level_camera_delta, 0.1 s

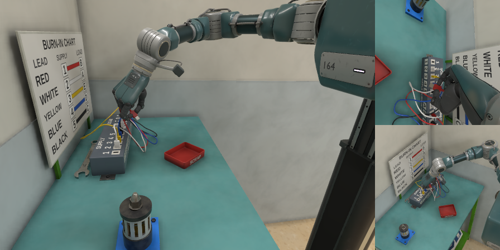R -161 236 621, -14 90 41, -51 29 -81, 4, tips 18 33 106, 18 59 108, 6 45 63, -10 43 56, -22 42 51. Base. Camera 1194, 2 39 92, 100 -4 0

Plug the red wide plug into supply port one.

R493503480499518508496t500507497i502492495m500500500r500500500l500500500 B500500500
